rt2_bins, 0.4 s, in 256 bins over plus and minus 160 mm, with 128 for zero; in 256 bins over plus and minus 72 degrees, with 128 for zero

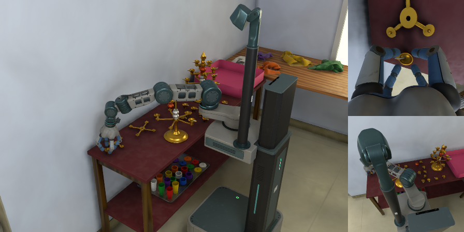R 623 458 42, 15 6 -99, -86 50 -10, 47, tips 0 -33 158, 32 0 158, 0 33 158, -33 0 157. Base. Camera -709 1617 1273, 51 -69 -51, -80 -60 0

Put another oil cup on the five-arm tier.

0 129 129 119 128 128 128 202 128 133 128 121 128 128 128 121 128 133 128 128 128 128 128
